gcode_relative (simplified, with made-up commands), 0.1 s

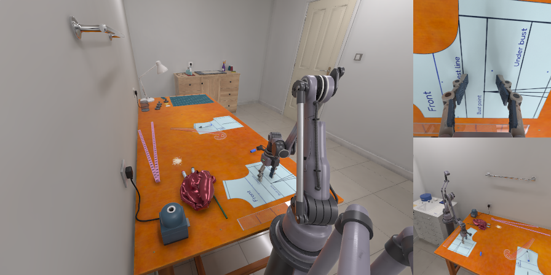R 195 -328 17, 0 -1 -100, -55 -84 1, 60. Camera 53 406 633, 51 -71 -49, -81 -58 0

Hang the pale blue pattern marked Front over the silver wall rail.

G91 G1 X0.0 Y0.1 Z-0.9
